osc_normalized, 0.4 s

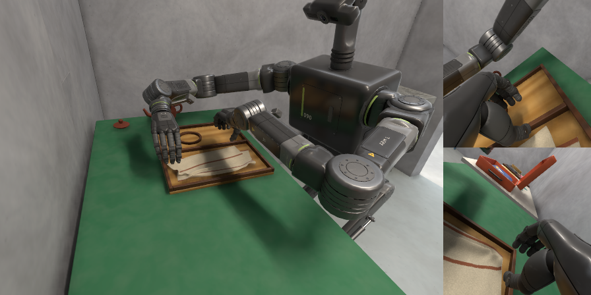R 583 -105 67, 7 38 -92, 16 91 39, 41, tips 15 19 124, 21 75 125, 4 75 125, -13 75 122, -28 77 109. L 350 -170 68, -7 -38 -92, 17 91 -39, 40, tips 15 -19 125, 21 -74 125, 4 -75 125, -13 -75 122, -28 -77 109. Base. Camera 788 481 466, -46 -73 -51, -86 51 4

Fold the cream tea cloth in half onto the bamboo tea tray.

[0.012, -0.055, -0.151, 0.000, 0.000, 0.000, 0.15, 0.000, 0.000, 0.000, 0.000, 0.000, 0.000, 0.000, 0.000, 0.000, 0.000, 0.000, 0.000, 0.000, 0.000, 0.000, -0.020, -0.034, -0.147, 0.000, 0.000, 0.000, 0.17, 0.000, 0.000, 0.000, 0.000, 0.000, 0.000, 0.000, 0.000, 0.000, 0.000, 0.000, 0.000, 0.000, 0.000, 0.000, 0.000, 0.000, 0.000]
